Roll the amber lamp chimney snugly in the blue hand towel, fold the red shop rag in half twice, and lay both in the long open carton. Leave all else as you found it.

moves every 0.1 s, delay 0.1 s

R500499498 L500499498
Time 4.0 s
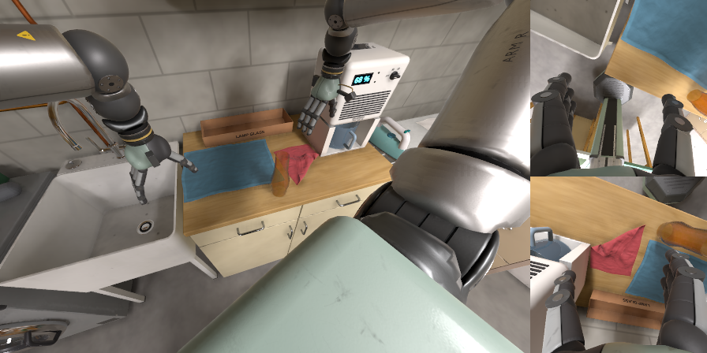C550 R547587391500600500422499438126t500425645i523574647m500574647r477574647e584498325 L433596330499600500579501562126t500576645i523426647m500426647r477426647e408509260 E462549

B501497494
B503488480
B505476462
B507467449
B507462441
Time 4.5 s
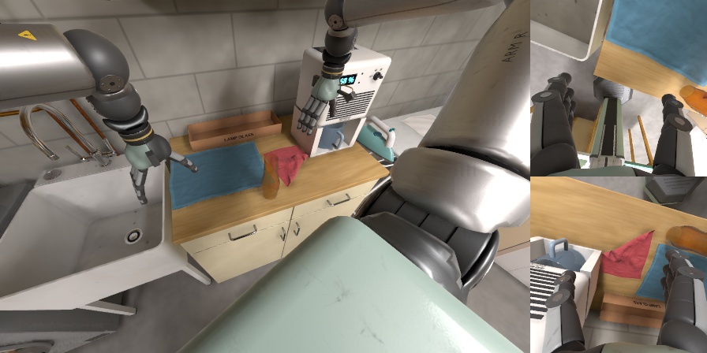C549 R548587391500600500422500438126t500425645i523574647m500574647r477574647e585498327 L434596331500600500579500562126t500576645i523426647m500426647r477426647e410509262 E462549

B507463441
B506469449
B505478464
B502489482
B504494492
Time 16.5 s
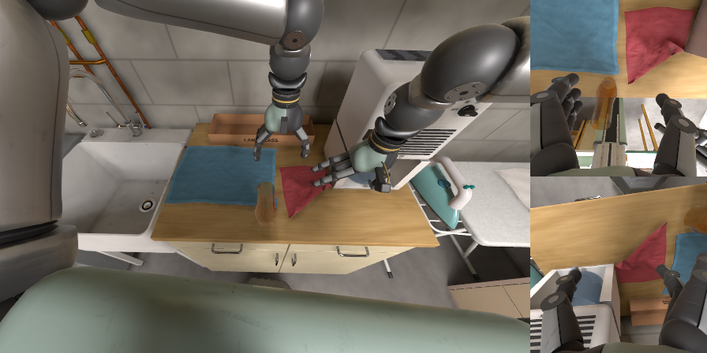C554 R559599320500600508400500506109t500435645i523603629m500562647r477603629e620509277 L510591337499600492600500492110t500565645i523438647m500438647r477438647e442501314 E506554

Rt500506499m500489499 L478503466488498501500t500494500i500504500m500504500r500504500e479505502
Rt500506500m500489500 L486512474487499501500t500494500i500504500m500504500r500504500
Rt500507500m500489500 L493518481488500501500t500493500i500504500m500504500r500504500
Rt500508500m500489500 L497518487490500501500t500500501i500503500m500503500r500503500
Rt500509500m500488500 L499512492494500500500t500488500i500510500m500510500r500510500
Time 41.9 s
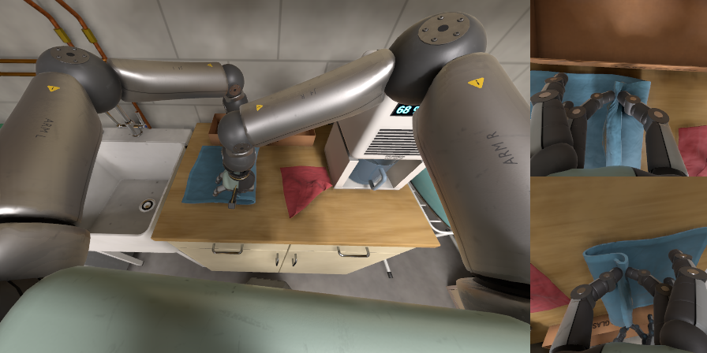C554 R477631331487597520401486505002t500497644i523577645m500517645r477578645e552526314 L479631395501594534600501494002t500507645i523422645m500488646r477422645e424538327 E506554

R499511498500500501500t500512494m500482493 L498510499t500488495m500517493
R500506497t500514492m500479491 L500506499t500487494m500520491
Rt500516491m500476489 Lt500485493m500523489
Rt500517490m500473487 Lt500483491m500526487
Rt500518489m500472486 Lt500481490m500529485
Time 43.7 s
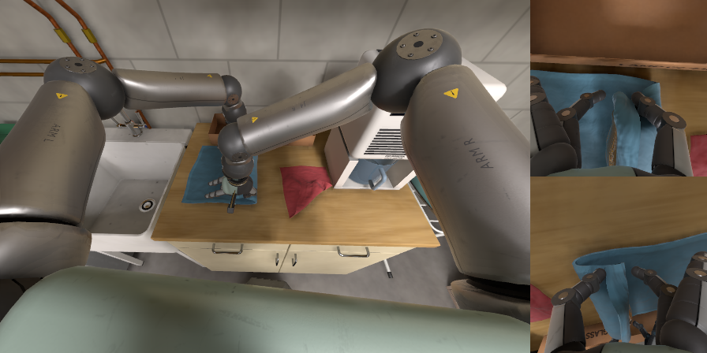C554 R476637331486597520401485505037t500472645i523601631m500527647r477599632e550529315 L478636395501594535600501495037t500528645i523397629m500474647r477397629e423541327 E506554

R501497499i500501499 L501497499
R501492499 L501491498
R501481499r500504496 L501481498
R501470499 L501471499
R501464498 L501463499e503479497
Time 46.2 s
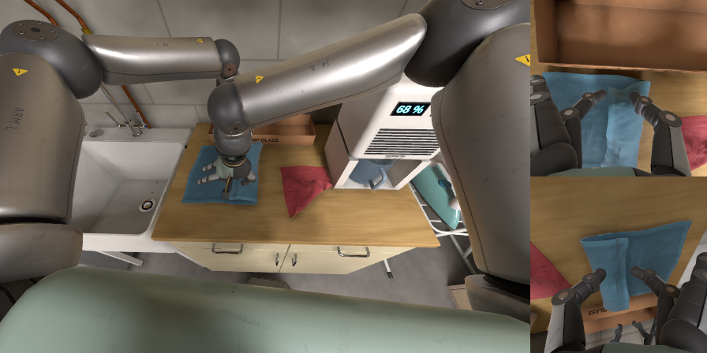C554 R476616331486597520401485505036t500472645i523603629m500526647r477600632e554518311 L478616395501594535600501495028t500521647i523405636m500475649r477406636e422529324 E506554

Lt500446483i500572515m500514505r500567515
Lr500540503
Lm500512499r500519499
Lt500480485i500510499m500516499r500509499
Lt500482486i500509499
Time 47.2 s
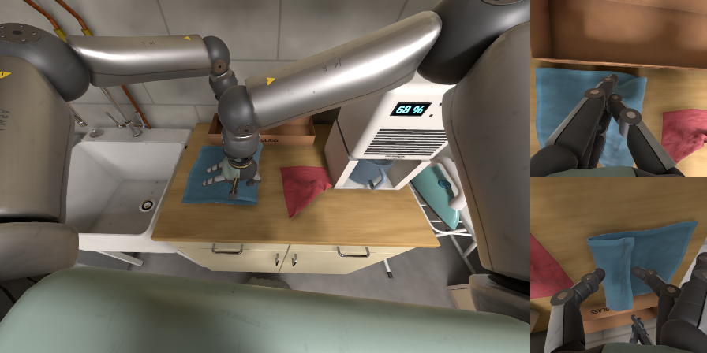C554 R481617330486597521401485503039t500471645i523603629m500527647r477600632e557517311 L477614393511594531599490494000t500482644i523491656m500470658r477488657e417530323 E506554

R548503495504495499500 L499485483493502473500t500481482m500514499
R552504495504495499500 L507486482492503471500t500483483
R552505496504494500500e549501490 L516490482492504470500t500484484m500513499
R549507498504494500500e547502488 L523494482493505470500t500485485m500509500
R545507500504495500500 L528497482493505470500t500482482
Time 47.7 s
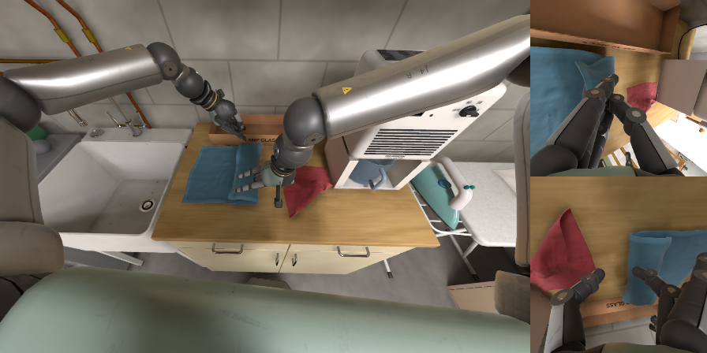C554 R507620329484595527401485492039t500470645i523603629m500528647r477600632e581516308 L482608384558580517581442494000t500484643i523491656m500471658r477490656e393540314 E506554

R541508501504494500500 L530499482493505470500t500484483
R538509501504494501500 L531501482494505470500t500485484
R538510502504494501500 L533506483495505470500m500507500
R537510502504494501500e542514477 L535513484495505470500t500481482
R536509502504494501500e539514475 L533519486496505473500t500484486m500506500
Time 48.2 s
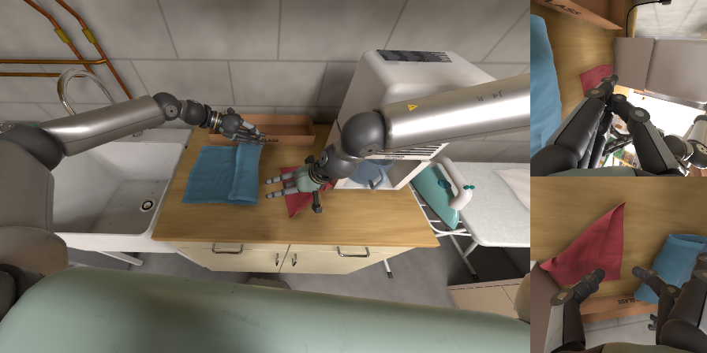C554 R528625331479592532403485480039t500470645i523603629m500528647r477600632e606522299 L499608375592538502538408497000t500483640i523491656m500471658r477490656e386560309 E506554

R532508502504495501500e535515475 L528523489498504477500m500506500
R525507501503496501500 L521524492499502483500t500487488m500512499
R517504500502497501500 L512524494499501490500t500487488
R509501500e510510492 L505517497t500487489
Re504507498 L501512498m500509500
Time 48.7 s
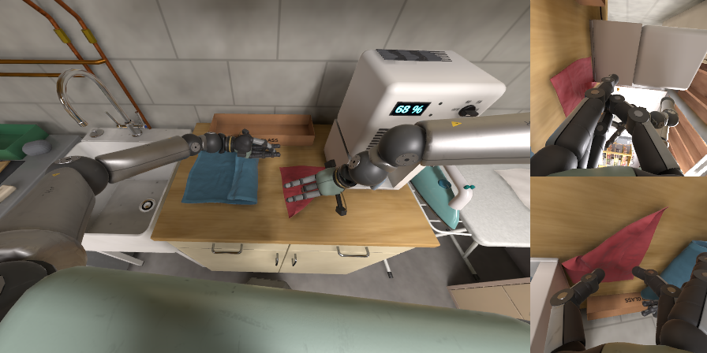C554 R541628332474590535405484472039t500470645i523603629m500528647r477600632e622529286 L510619371600507495507400499000t500481638i523491656m500470658r477490656e394582309 E506554

L499506499m500510500
L499504499
L500503498499500499500t500489490m500513499
Lt500488490m500513499
Lt500486489m500513498
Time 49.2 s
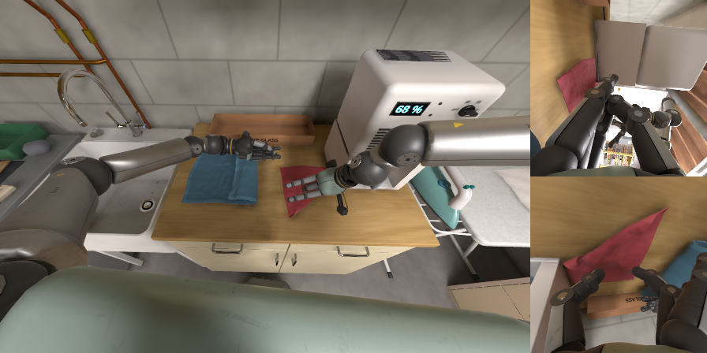C554 R542628332474590535405484472039t500470645i523603629m500528647r477600632e624531286 L510621371600509495509400499000t500481639i523491656m500467658r477490656e396583310 E506554

Lt500486489m500514498
Lt500487490m500512498
R499499500 Lt500491493m500513498
Lt500491493m500514497
Lt500488490m500515498
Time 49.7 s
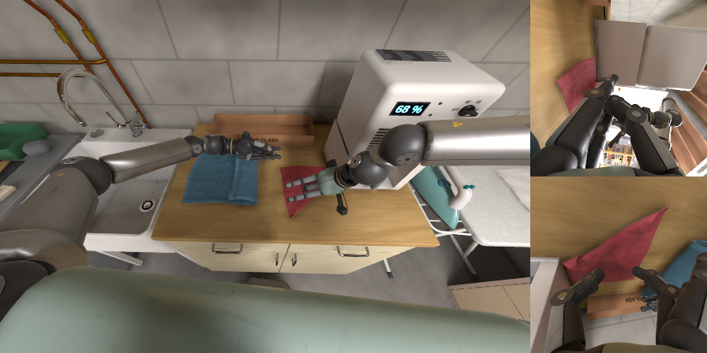C554 R541628333474590535405484472039t500470645i523603629m500528647r477600632e624531286 L510621371599509495509400499000t500478638i523491656m500470657r477490656e396583310 E506554

Lt500491493m500513499
Lt500491491
L499502499t500492492m500517498
L492502499t500491491m500513499
L482502499t500493493m500513500
L473501499t500492492
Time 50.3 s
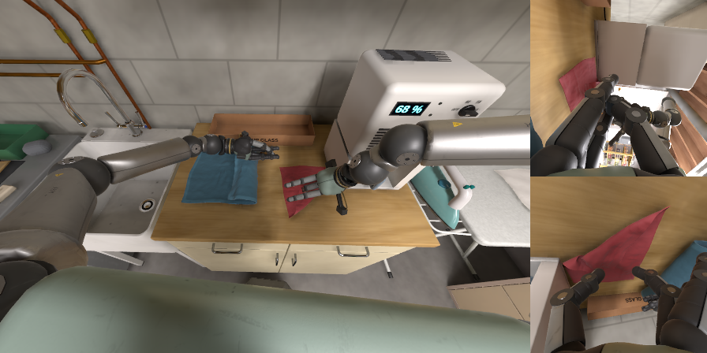C554 R541628333474590535405484472039t500470645i523603629m500528647r477600632e623530286 L508621371599509495509400499000t500477637i523491656m500469657r477490656e395583310 E506554

R499499499 L468501499t500491491m500515499
L466501500t500489491m500515499
L465500500t500487491m500516499
L465500500t500488493m500520498
L464501500t500486491m500523498
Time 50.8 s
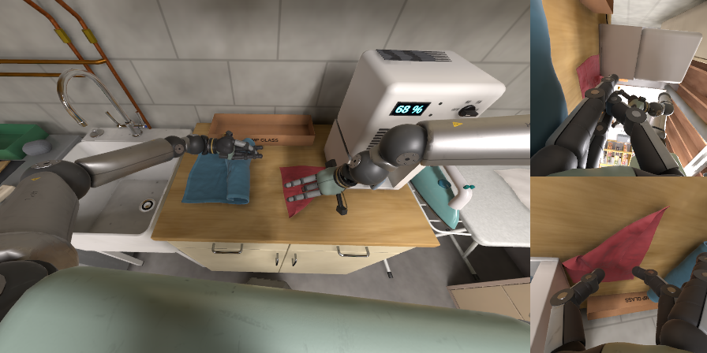C554 R541628333474590535405484472039t500470645i523603629m500528647r477600632e624530286 L491621372600508496508400499000t500477638i523491656m500468657r477490656e388580305 E506554

L464502500t500485490m500526497
L464502501m500529496
L464502501t500485490m500532495
L464503501t500484489m500534495
L464503501m500537494
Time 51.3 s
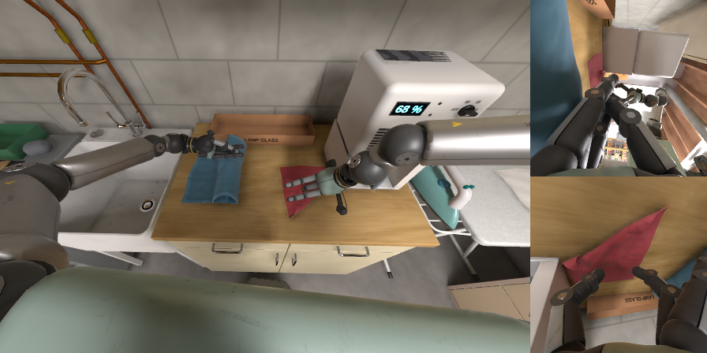C554 R541628333474590535405484472039t500470645i523603629m500528647r477600632e624531287 L470620373600508496508400499000t500478641i523491656m500468658r477490656e380577300 E506554

L464503501t500482486m500539493
L464502500t500483488m500543491
L465502500t500482487m500545490
L470498501t500482487m500547489
L480493501t500481487m500546489
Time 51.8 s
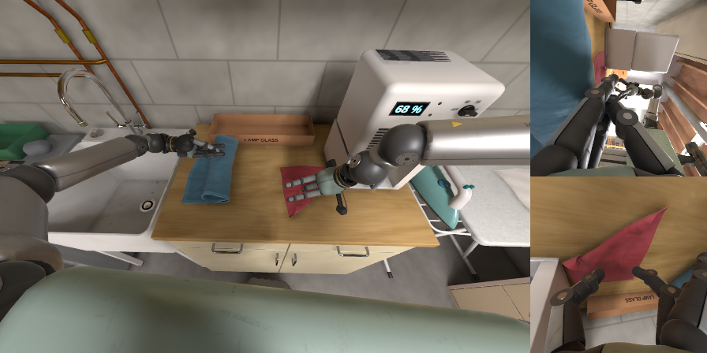C554 R541628333474590535405484472039t500470645i523603629m500528647r477600632e624531287 L454619374600507496507400500000t500480643i523491656m500470658r477490656e378575298 E506554

L502488499t500482488m500548488
L524486498
L545489496t500484489m500533495
L555495496m500519498
L555500497t500486489m500515499
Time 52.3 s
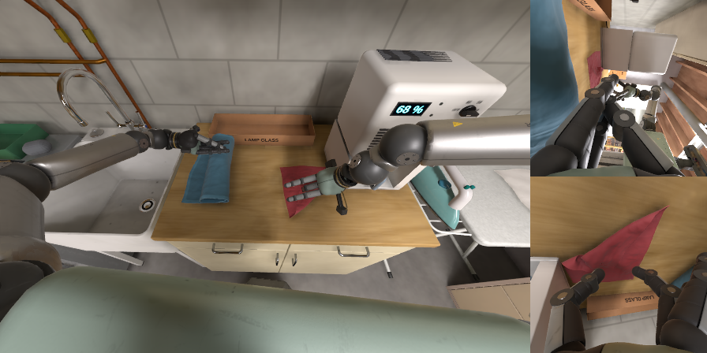C554 R541628333475590535405484472039t500470645i523603629m500528647r477600632e624530286 L464615373600507495507400500000t500478642i523491656m500467658r477490656e377573297 E506554

L546504497m500515499
L526511498t500489490m500518500
L504515498t500488488
L486512499t500488488m500516500
L475505499m500517500
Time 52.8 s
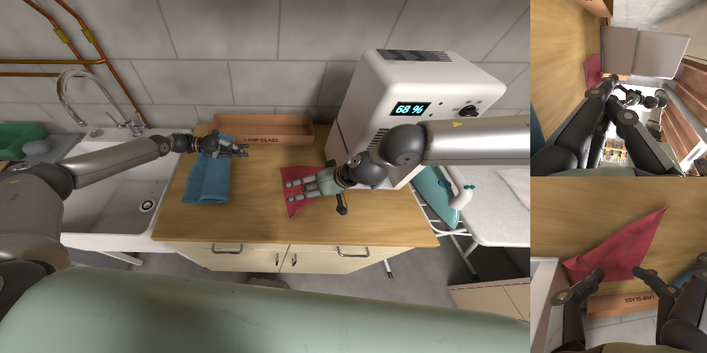C554 R541628332474590535405484472039t500470645i523603629m500528647r477600632e624530286 L478620372600507495507400500000t500476640i523491656m500463658r477489656e382577301 E506554

L469502500t500487488
L467500500t500484486
L467500501t500485489m500520499
L467500500t500487490m500524499
L467500500t500483487m500527498
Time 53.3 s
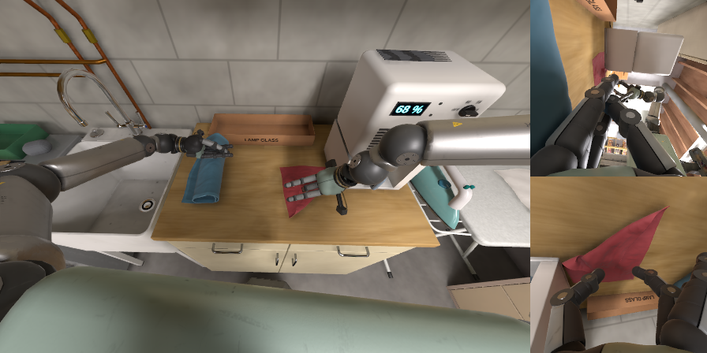C554 R541628333474590535405484472039t500470645i523603629m500528647r477600632e624530286 L462620374600507496507400500000t500477641i523491656m500465658r477489656e379575298 E506554

L466500500t500485489m500530497
L467500500t500482486m500531496
L467501500t500482488m500533495
L467501500m500536494
L466501500t500483488m500538492
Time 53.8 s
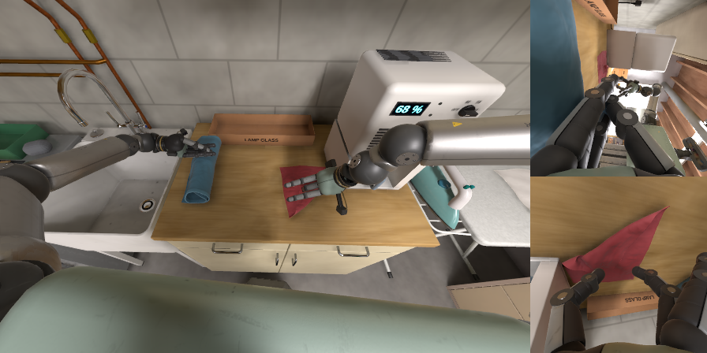C554 R541628333474590535405484472039t500470645i523603629m500528647r477600632e624531286 L444620374600508496508400500000t500479643i523491656m500468658r477489656e377573297 E506554

L467502501t500485490m500541491
L467502501m500543490
L469502500m500546488
L471502500t500485490m500548487
L481496500m500550485
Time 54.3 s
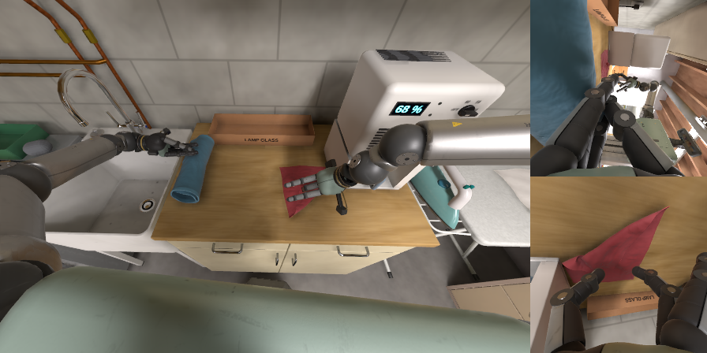C554 R541628333474590535405484472039t500470645i523603629m500528647r477600632e624531286 L426619376600507496507400500000t500479643i523491656m500471658r477489656e378574298 E506554

L493488499t500483488m500551484
L501480498501500503500t500485490m500553482
L507474497501500506500m500547487
L515475495501499511500t500485489m500523497
L522482493502498516500t500483488m500516498
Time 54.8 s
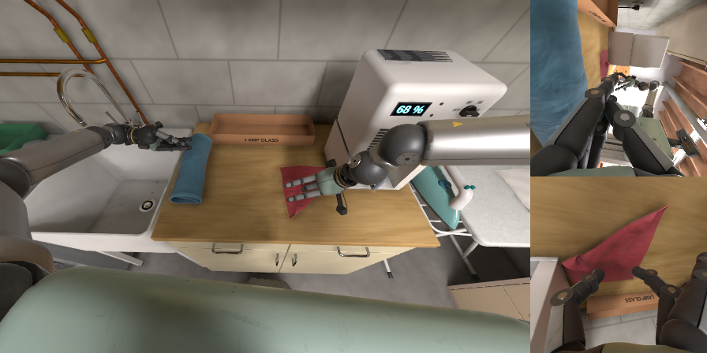C554 R541628332475590535405484472039t500470645i523603629m500528647r477600632e624530286 L427610375599516496516401499000t500479643i523491656m500469658r477489656e372563293 E506554

L525485492502498519500t500485489m500515499e491456494
L529484492503497523500t500487489m500516499e496459492
L533483490503498527500e499462495
L535483488503498528500t500488488m500517500e501464497
L534483489502497527500e507468503
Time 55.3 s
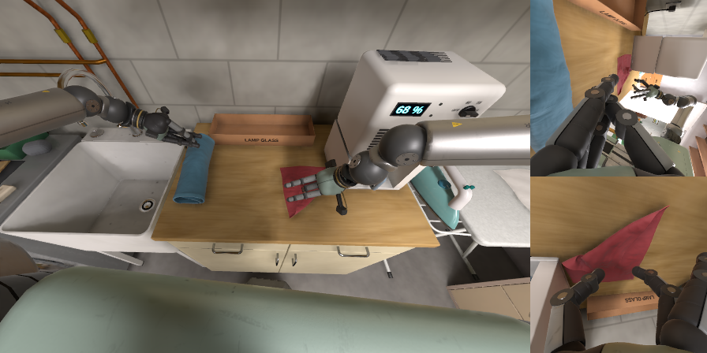C554 R541629333475590535405484472039t500470645i523603629m500528647r477600632e624531286 L440604371585552502552415496000t500476641i523491656m500465658r477489656e369545289 E506554

L529485492502498524500t500488488m500516500
L522488494502499518500t500486487m500515500
L513493496501499510500t500487487m500514500
Lt500485486m500513500
L500499499t500489490m500512500
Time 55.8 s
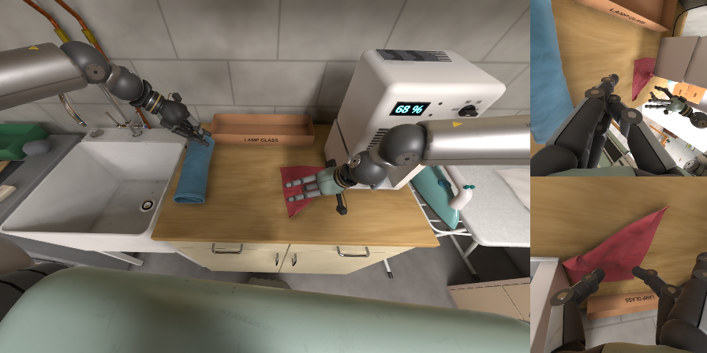C554 R541628333474590535405484472039t500470645i523603629m500528647r477600632e623530286 L451599368564577507577436496000t500478641i523491656m500465658r477489656e372532291 E506554

Lt500488489
Lt500489491m500511499
Lt500490492m500518498
Lt500496496i500493501m500513498r500495501
Lt500522510i500470502m500495499r500470501
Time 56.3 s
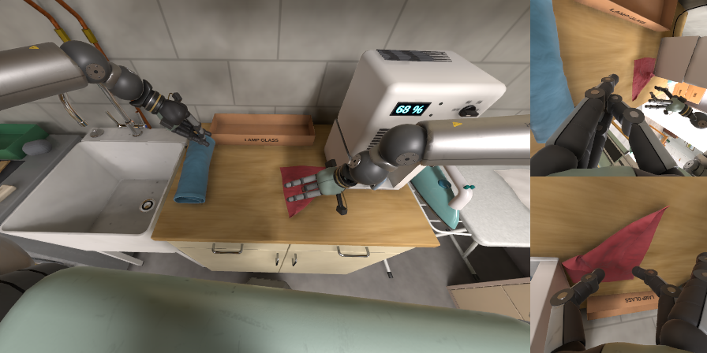C554 R541628333474590535405484472039t500470645i523603629m500528647r477600632e624530286 L451599368564576507577436496000t500481642i523490656m500468658r477489656e372532291 E506554

Lt500556514i500433491m500470495r500433490
Lt500588505i500424481m500454489r500424480
Lt500580496i500437475m500459489r500435474
Lt500554490i500462479m500476491r500463479
Lt500531490m500491496r500481487
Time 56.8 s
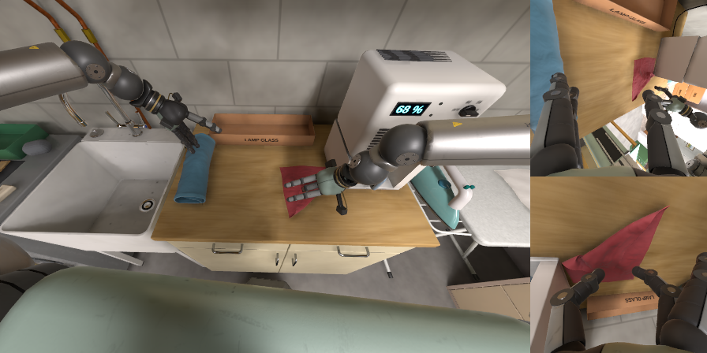C554 R541628333474590535405484472039t500470645i523603629m500528647r477600632e624530286 L451599368564576507577436496121t500564650i523409638m500425648r477410639e372532291 E506554

Lt500514494
Lt500506497i500494494m500501499r500491492
L504500499500500501500t500498499m500505500
L509501499500500502500t500493500m500508500r500496496
L518503499500500505500t500490500m500510500
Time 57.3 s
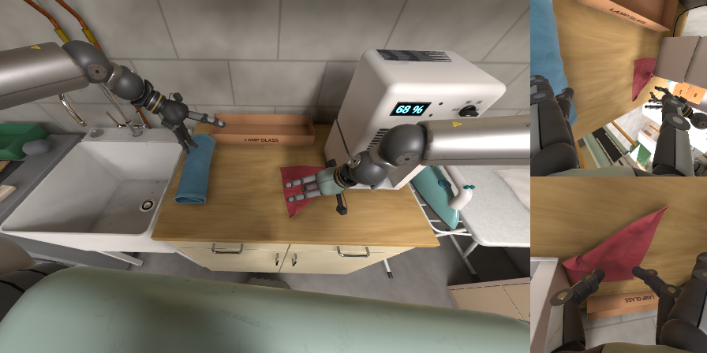C554 R541628333475590535405484472039t500470645i523603629m500528647r477600632e624530286 L452599368564577507577437496126t500575645i523401633m500427647r477401632e373532292 E506554

L528506500501500509500t500490499m500510499
L537508501500501512500t500491499m500510499
L541509501500501513500t500493500m500510500
L544509500500500514500t500493500m500511500
L543510500500500514500t500493500m500512500e550481532
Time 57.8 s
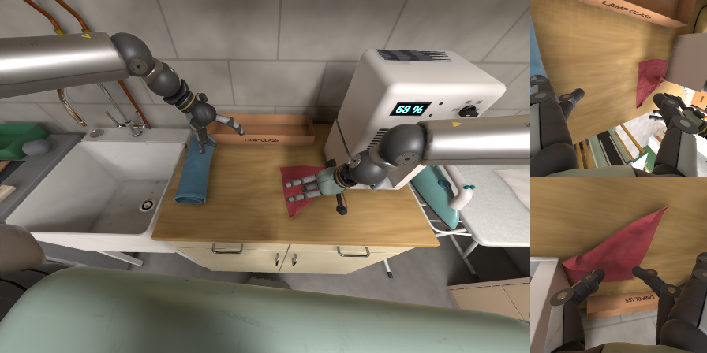C554 R541628333475590535405484472039t500470645i523603629m500528647r477600632e624530286 L469604368548588506588452495101t500562645i523402633m500443646r477402633e384526303 E506554

L544510500500501514500t500493499m500512500
L543509501501500514500t500493499m500512500
R499500500 L542510500501500513500t500493499m500512500
R499500501501500500500 L541512499500500513500t500492500m500512500
R497502504 L541514498500500511500t500491500m500512500
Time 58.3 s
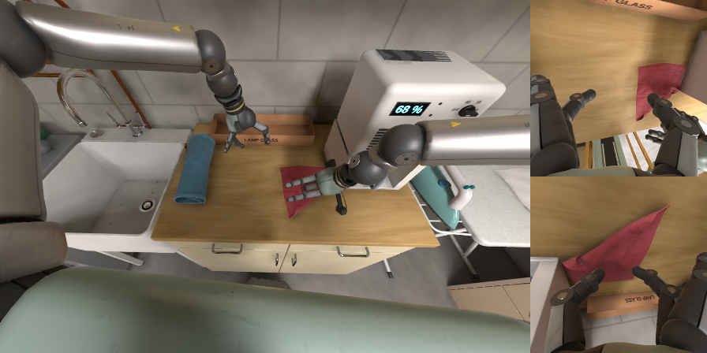C554 R541629333475590535405484472039t500470645i523603629m500528647r477600632e623531286 L494611369521598506598479495072t500551645i523402633m500462646r477402633e421518320 E506554

R495504507501500500500 L540515497501500509500t500490500m500510500
R492505510502500501500 L539518496501500508500t500490500m500505500
R490507512502500501500 L538519495501501508500t500491500m500504500
R491507514502500500500 L536519495501500507500t500490500m500502500
R490507514503500500500 L534520495501500506500t500489500
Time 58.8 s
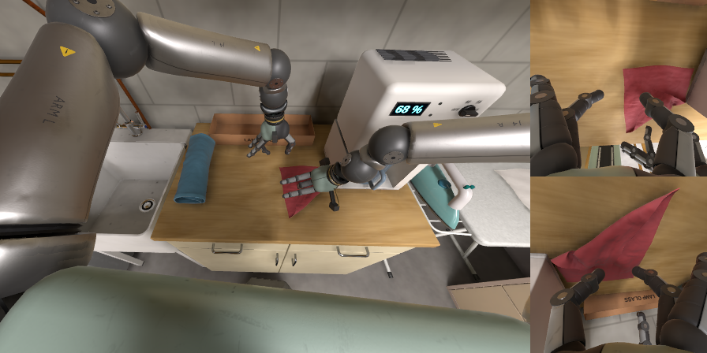C554 R538632338474589537405484471039t500470645i523603629m500528647r477600632e620533290 L513620367507600507600494494051t500540645i523402633m500471647r477402633e445521324 E506554

R490507513503501501500 L526521495500500505500t500497500i500496496m500506499
R492506512502501501500 L519522495t500491499i500498498m500516496r500498499
R493504508 L512522496501500501500t500498500i500495496m500499500r500496496
R494503505501500500500 L507521497t500497499m500499500
R497501502 L504516497t500499500m500491502
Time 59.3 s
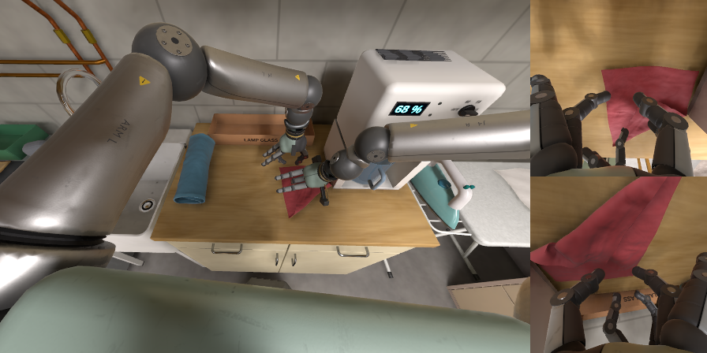C554 R533635345473587540405484472039t500470645i523603629m500528647r477600632e616536295 L525633365500600507600500494034t500531645i523402633m500479645r477400631e464530324 E506554

L502510497
L501505498
R499499499
hold
hold
hold
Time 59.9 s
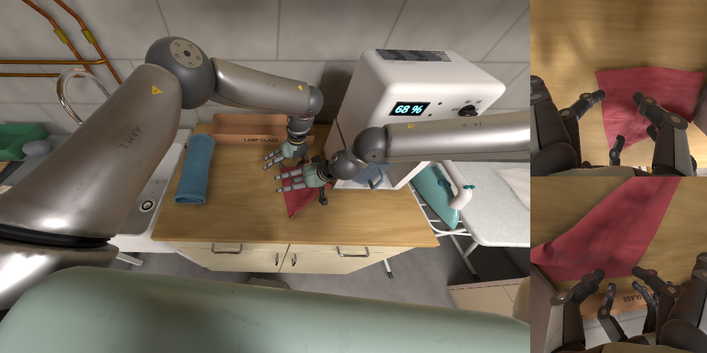C554 R533636346473587541405484472039t500470645i523603629m500528647r477600632e616537295 L526637365500600507600500494040t500530645i523398630m500472647r477398629e467534324 E506554

hold
hold
R498499498 L497499499
hold
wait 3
R499503502 L498505500
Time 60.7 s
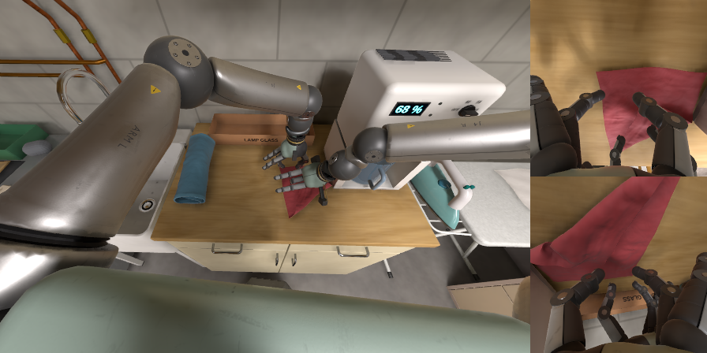C554 R533636345473587541405484472039t500470645i523603629m500528647r477600632e615536296 L526637365500600507600500494040t500530645i523398630m500472647r477398629e466534324 E506554

R498507504 L497512502
R497512507e493505507 L496517503500500499500
R497515508 L497518503
R497513505 L497515502
R498511502 L499509500
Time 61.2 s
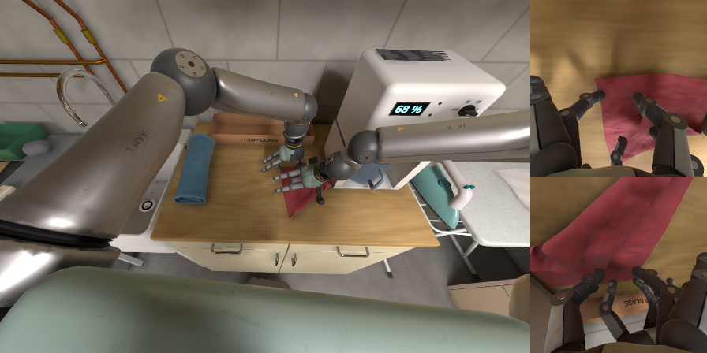C554 R532641349473587541405484472039t500470645i523603629m500528647r477600632e613540298 L525645366501600507600499494040t500530645i523398630m500472647r477398629e467539325 E506554

R499508499 L499505498
R500505499
R500503500 Lt500500501m500499501
hold
hold
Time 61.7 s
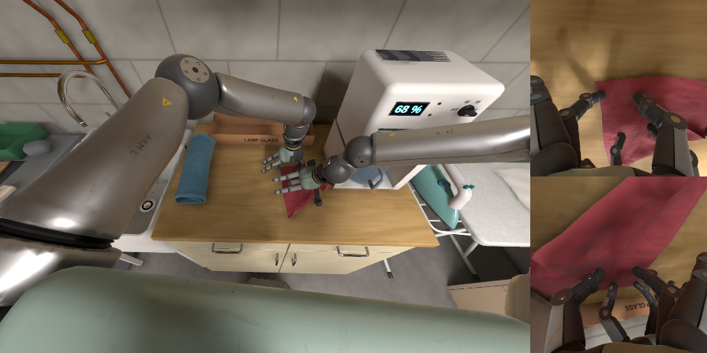C554 R532644350473587541405484472039t500471644i523603629m500528647r477600632e613542300 L525645368501600508600499495039t500530645i523398630m500473646r477398629e467540326 E506554

Lm500499502
hold
R501501498 Lm500498502
R504501495t500498501
R507501491499500500500
R509501488498500500500
R509501486498499499500
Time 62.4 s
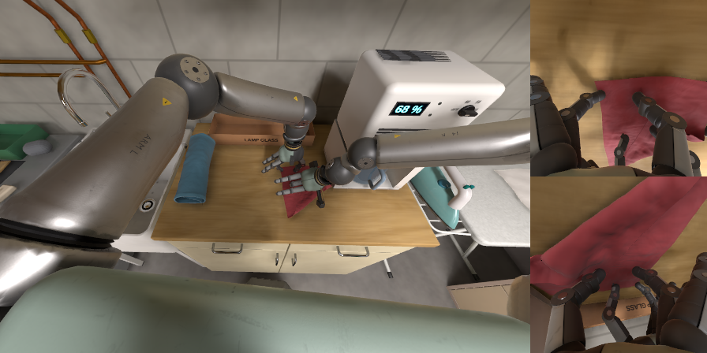C554 R534644347473587541405484472038t500471645i523603629m500528647r477600632e615542298 L525645367501600508600499495039t500530645i523398630m500473646r477398629e467540326 E506554

R510501486498499499500t500497501
R509501486497500500500e510503491
R509501486497500500500e512510490 Lm500497501
R507501488t500497501e510508491 Lm500497502
R506502491498500500500e505503495
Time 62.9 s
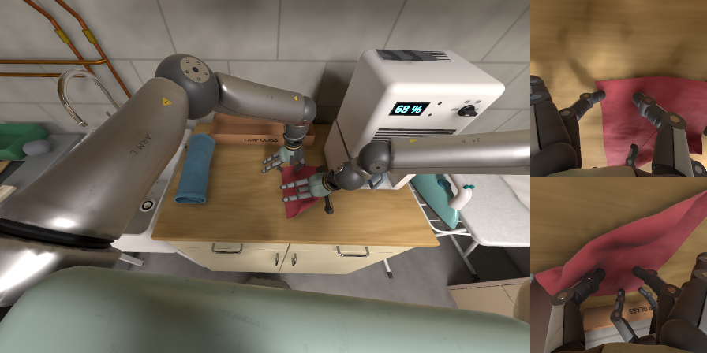C554 R539644341474589538406484471039t500471645i523603629m500528647r477600632e620543293 L525645368501600508600499495039t500530645i523398630m500473646r477398629e467540326 E506554

Rt500497501e502501498 Lm500497502
hold
Rt500496501
Lm500496502
R500502497
R503502494499500499500
R506501490498500499500t500496501
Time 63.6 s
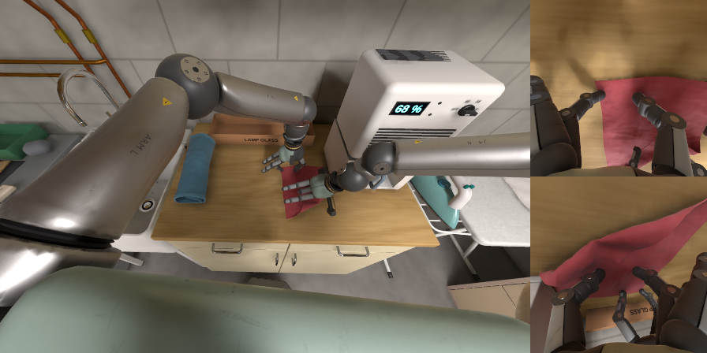C554 R540644340474589537405484471039t500471645i523603629m500528647r477600632e622543292 L525645368501600508600500495039t500530645i523398630m500473647r477398629e467539326 E506554

R508501486496500499500 Lm500495502
R511501484495499499500 Lt500501500
R512501482495499499500t500496500 Lm500495501
R512501482496500499500
R512501482496500499500
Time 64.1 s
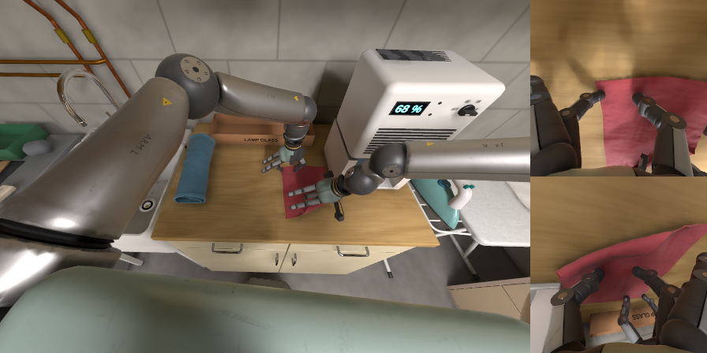C554 R546644332476592531405485471040t500469645i523603629m500528647r477600632e626542286 L525645368501600508600500495039t500529645i523398630m500472646r477398629e467539326 E506554

R511501482495499499500 Lt500501500
R510501485t500498501 Lm500495502
R507500489497500500500
R504500493t500499501e504504495
R501501497e502505498
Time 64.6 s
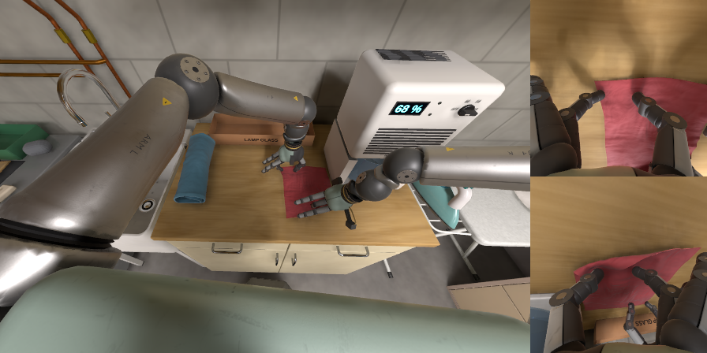C554 R551644325476593527406484471041t500469645i523603629m500528647r477600632e629542282 L525645368501600508600500495040t500529645i523398630m500472646r477398629e467539326 E506554

Rt500500499
Rt500500499
R499500498499501499500 Lt500502500
R498495497498504497500
R497490497498508494500t500500501
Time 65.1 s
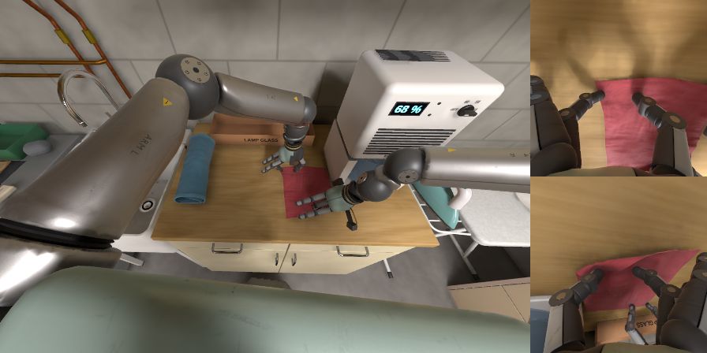C554 R551644324478594525405485473041t500469644i523603629m500528647r477600632e629542283 L525645368501600508600500495040t500529645i523398630m500472646r477398629e467540326 E506554

R495485497497513492500t500501501
R493484495495518492500 Lt500501501
R492489493493523495500t500501500
R492495492493525499500
R493498492494526501500e482495514
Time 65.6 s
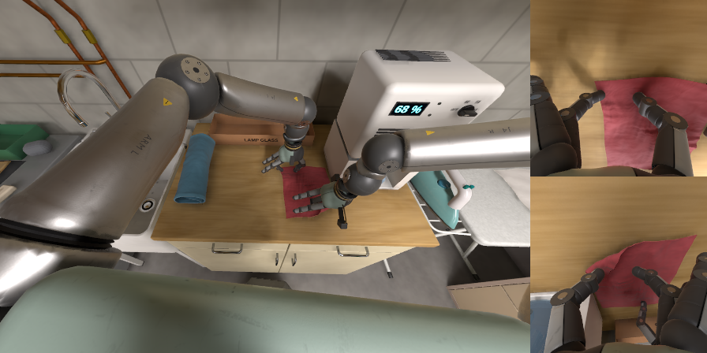C554 R549638321496598521400495505040t500470645i523603629m500528647r477600632e616535295 L525645367501600508600500495040t500530645i523398630m500473646r477398629e467540326 E506554

R493499492494526502500e485496511 Lm500494503
R492500492493527502500e490498509
R491500492493527503500
R491499492493526503500 Lm500494502
R492499492493525502500
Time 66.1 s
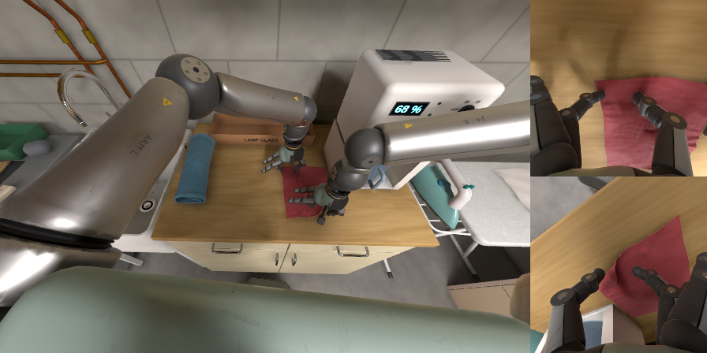C554 R546638317499600509415494553040t500470645i523603629m500528647r477600632e610534300 L525645367501600508600500495040t500530645i523398630m500473647r477398629e467539326 E506554

R493500493495521501500 Lt500499500
R494500495497515501500
R497499498498508501500
R499499499
hold
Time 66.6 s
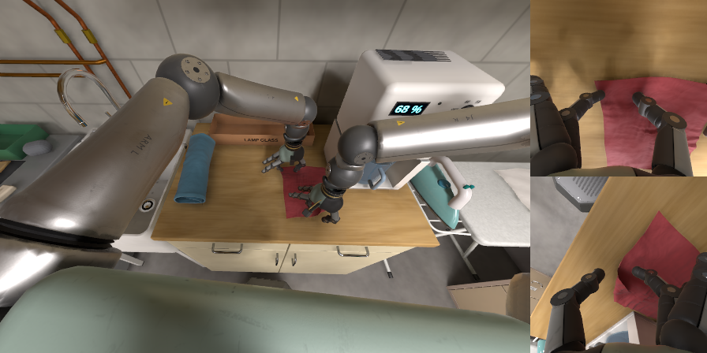C554 R543638315499600502434497575040t500470645i523603629m500528647r477600632e609535301 L525645367501600508600500495040t500530645i523398630m500472647r477398629e468539326 E506554

Lm500494502
hold
hold
R499500500
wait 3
R501504500
R503508501 Lm500494501
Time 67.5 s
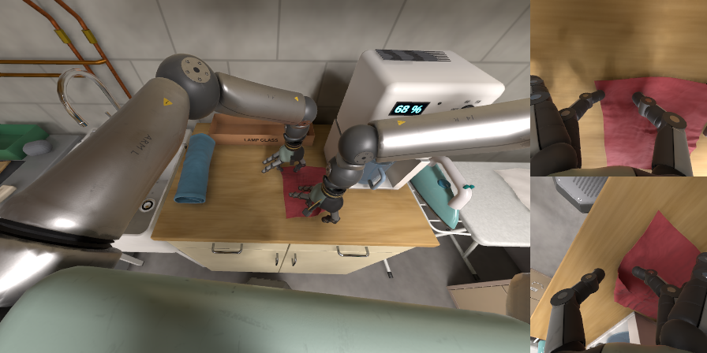C554 R543638315498600502433497575040t500470645i523603629m500528647r477600632e609535301 L525645367501600508600500494040t500530645i523398630m500472647r477398629e467539326 E506554

R506512501 Lt500500499
R509515501e504507498
R510513501
R512509500 Lt500501500
R513505500 Lm500497501
